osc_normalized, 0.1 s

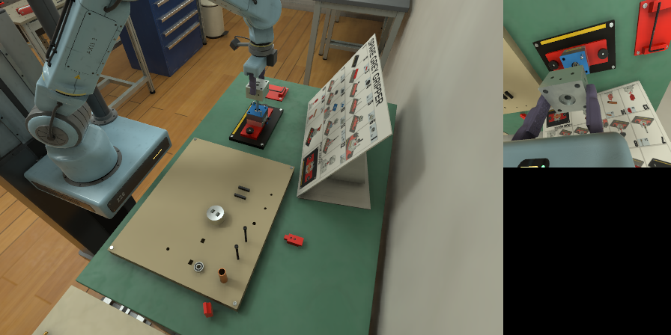R 451 377 137, 0 0 -100, 1 100 0, 54. Base. Camera 712 -303 602, -26 58 -77, 92 38 -2

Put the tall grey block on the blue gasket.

[0.000, 0.000, -0.029, 0.000, 0.000, 0.000, -0.22, 0.000, 0.000, 0.000]
